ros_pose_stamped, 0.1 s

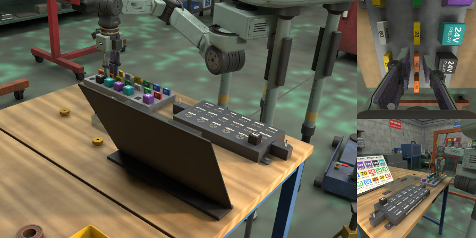R 594 -182 905, 0 0 -100, 93 37 0, 21. Base. Camera 1104 1175 1487, -45 -76 -47, -87 49 5
pose: {position: {x: 0.5944, y: -0.1822, z: 0.9050}, orientation: {x: 0.561, y: 0.828, z: 0.002, w: 0.001}}
gripper: {position: 0.0208}
base: {forward: 0.0000, left: 0.0000, turn_left: 0.000}

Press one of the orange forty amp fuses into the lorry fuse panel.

pose: {position: {x: 0.5944, y: -0.1821, z: 0.9052}, orientation: {x: 0.561, y: 0.828, z: 0.002, w: 0.000}}
gripper: {position: 0.0000}
base: {forward: 0.0000, left: -0.0001, turn_left: 0.000}
